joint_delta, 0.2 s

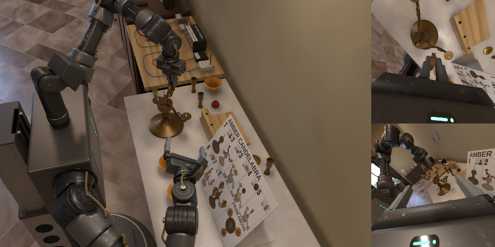R joints 46 47 -18 139 -49 4 -60, 426 -106 336, 25 97 -7, 87 -26 -42, 110. L joints 144 32 -128 114 -68 37 30, 466 272 292, 2 1 -100, 72 -69 1, 14. Torso joints 647. Base. Camera 251 -832 1215, 16 67 -72, 97 -24 -1

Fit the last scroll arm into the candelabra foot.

R500501501501500500502500 L517535508539482501349486 B500500500
